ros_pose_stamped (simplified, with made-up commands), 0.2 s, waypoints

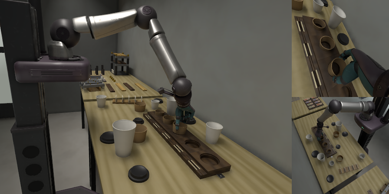R 557 -200 63, -5 -6 -100, 79 60 -8, 62, tips 15 6 124, 23 84 125, 6 84 125, -10 41 60, -22 40 55. Base. Camera 68 -852 448, 39 87 -30, 92 -39 7
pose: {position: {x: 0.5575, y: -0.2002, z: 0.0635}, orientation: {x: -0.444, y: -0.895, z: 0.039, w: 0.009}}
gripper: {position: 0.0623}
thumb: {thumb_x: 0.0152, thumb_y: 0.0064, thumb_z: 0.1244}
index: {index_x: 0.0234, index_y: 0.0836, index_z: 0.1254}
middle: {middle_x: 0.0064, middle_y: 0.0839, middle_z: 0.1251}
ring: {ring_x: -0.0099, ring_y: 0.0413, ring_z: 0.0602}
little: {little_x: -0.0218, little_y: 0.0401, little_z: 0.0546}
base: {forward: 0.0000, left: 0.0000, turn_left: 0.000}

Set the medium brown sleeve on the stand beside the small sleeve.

pose: {position: {x: 0.5594, y: -0.1990, z: 0.0628}, orientation: {x: -0.444, y: -0.895, z: 0.031, w: 0.002}}
gripper: {position: 0.0475}
thumb: {thumb_x: 0.0152, thumb_y: 0.0112, thumb_z: 0.1244}
index: {index_x: 0.0231, index_y: 0.0808, index_z: 0.1254}
middle: {middle_x: 0.0062, middle_y: 0.0815, middle_z: 0.1251}
ring: {ring_x: -0.0100, ring_y: 0.0413, ring_z: 0.0603}
little: {little_x: -0.0215, little_y: 0.0401, little_z: 0.0547}
base: {forward: -0.0001, left: -0.0001, turn_left: 0.000}
